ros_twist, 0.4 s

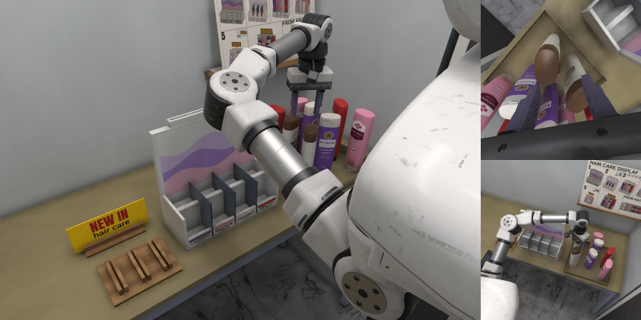R 632 -408 272, 1 -1 -100, 66 75 0, 54. Base. Camera 181 352 701, 56 -61 -57, -74 -68 0

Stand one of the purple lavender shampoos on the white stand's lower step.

twist: {linear: {x: -0.057, y: -0.198, z: -0.003}, angular: {x: 0.02, y: 0.01, z: -0.31}}
gripper: {position: 0.079}
cmd_vel: {linear: {x: 0.000, y: 0.000}, angular: {z: 0.000}}
